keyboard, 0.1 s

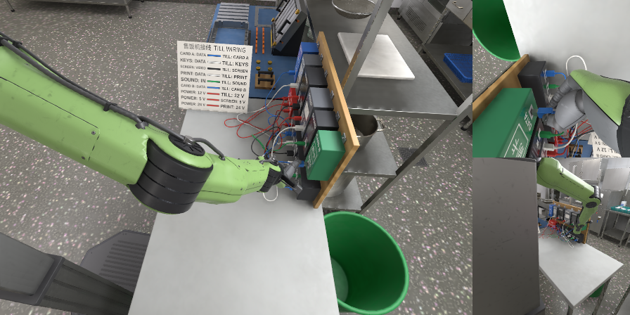R 202 608 439, 69 14 72, -15 99 -4, 2, tips 17 35 124, 16 60 125, 7 45 63, -10 43 56. Base. Camera 1628, 2 79 61, 100 -2 0

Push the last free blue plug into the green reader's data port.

> d1 x2
